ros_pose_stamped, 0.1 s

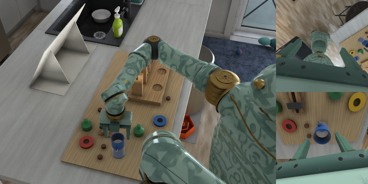R 395 -354 1043, 0 0 -100, -88 48 0, 72. L 435 49 1297, 0 0 -100, 0 -100 0, 110. Base. Camera 599 312 1983, -28 -64 -71, -92 40 0
right_pose: {position: {x: 0.3948, y: -0.3539, z: 1.0427}, orientation: {x: 0.512, y: -0.859, z: 0.000, w: 0.002}}
right_gripper: {position: 0.0723}
left_pose: {position: {x: 0.4352, y: 0.0491, z: 1.2974}, orientation: {x: -1.000, y: -0.001, z: 0.000, w: 0.000}}
left_gripper: {position: 0.1100}
base: {forward: 0.0000, left: 0.0000, turn_left: 0.000}

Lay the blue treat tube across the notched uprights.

right_pose: {position: {x: 0.3947, y: -0.3543, z: 1.0232}, orientation: {x: 0.512, y: -0.859, z: -0.001, w: 0.002}}
left_pose: {position: {x: 0.4353, y: 0.0490, z: 1.2973}, orientation: {x: -1.000, y: -0.001, z: 0.000, w: 0.000}}
base: {forward: 0.0002, left: 0.0001, turn_left: 0.000}
